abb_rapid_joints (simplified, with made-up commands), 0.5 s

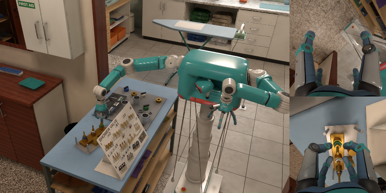R joints 20 78 -32 69 85 -75 -38, 377 -651 130, 0 1 -100, 88 48 0, 40, tips 0 -26 123, 26 0 123, 0 27 123, -26 0 123. L joints 87 49 -59 109 -79 102 -10, 397 140 391, 0 0 -100, 0 -100 0, 126, tips 0 73 123, 73 0 123, 0 -73 123, -73 0 123. Torso joints 563. Base. Camera 1701 222 1348, -77 -32 -55, -40 92 2
T_ROB_R: MoveAbsJ [20.1,78.3,-31.6,69.1,85.2,-75.2,-37.9], v10, fine, tool0;
T_ROB_R: g_MoveTo 39.6;
T_ROB_R: Set_thumb [0.0,-26.3,123.3];
T_ROB_R: Set_index [26.1,0.0,122.9];
T_ROB_R: Set_middle [0.0,26.7,123.2];
T_ROB_R: Set_ring [-26.1,0.0,122.6];
T_ROB_L: MoveAbsJ [87.2,48.7,-59.1,109.4,-78.8,101.7,-9.7], v10, fine, tool0;
T_ROB_L: g_MoveTo 126.1;
T_ROB_L: Set_thumb [0.0,72.7,123.1];
T_ROB_L: Set_index [72.8,0.0,123.1];
T_ROB_L: Set_middle [0.0,-72.8,123.1];
T_ROB_L: Set_ring [-72.8,0.0,123.1];
Set_torso [563.3];
Set_base [0.0,0.0,0.0];

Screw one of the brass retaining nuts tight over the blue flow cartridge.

T_ROB_R: MoveAbsJ [-13.6,103.8,-25.8,103.7,95.9,-48.6,-37.6], v300, fine, tool0;
T_ROB_R: g_MoveTo 59.2;
T_ROB_R: Set_thumb [0.0,-36.3,123.2];
T_ROB_R: Set_index [36.5,0.0,122.8];
T_ROB_R: Set_middle [0.0,36.4,123.1];
T_ROB_R: Set_ring [-36.5,0.0,122.6];
T_ROB_L: MoveAbsJ [87.0,48.7,-59.2,109.5,-79.0,101.5,-9.7], v10, fine, tool0;
Set_torso [565.2];
Set_base [0.1,0.0,0.0];
